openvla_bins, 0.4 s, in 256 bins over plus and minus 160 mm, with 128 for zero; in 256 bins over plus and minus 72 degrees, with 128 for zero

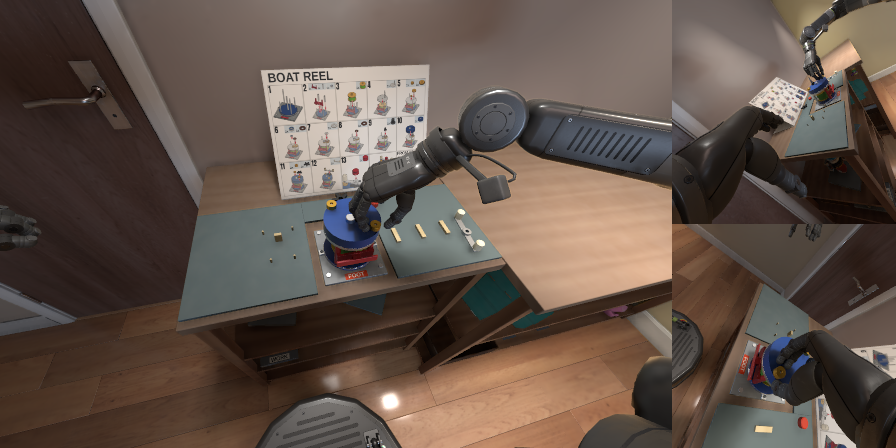R 75 -3 440, -5 62 78, -100 -4 -3, 26, tips 15 27 124, 24 67 125, 6 67 125, -10 40 66, -21 39 60. L -415 58 290, 36 34 87, -70 71 1, 96, tips 15 12 123, 21 -106 124, 4 -106 125, -13 -107 122, -28 -104 102. Base. Head -13 40. Camera 459, 4 -65 -76

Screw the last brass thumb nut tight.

128 127 129 133 80 67 69 128 128 128 128 128 128 128 128 128 128 128 128 128 128 128 128 128 128 128 128 128 255 128 128 128 128 128 128 128 128 128 128 128 128 128 128 128 128 128 128 128 128
